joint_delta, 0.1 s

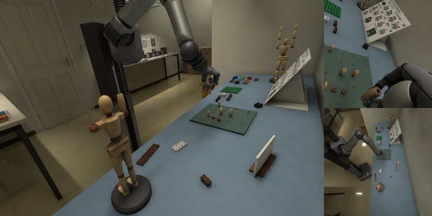R joints 128 5 -22 108 105 -40 -128, 496 -236 924, -3 11 -99, 95 32 1, 4, tips 14 27 104, 13 51 106, 6 37 57, -9 35 50. Torso joints 827. Base. Camera 432 -922 1143, -22 89 -40, 98 19 -12

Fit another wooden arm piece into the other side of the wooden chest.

R568533425548440480532496t501506498i501494498m500500500r500500500 B500500500
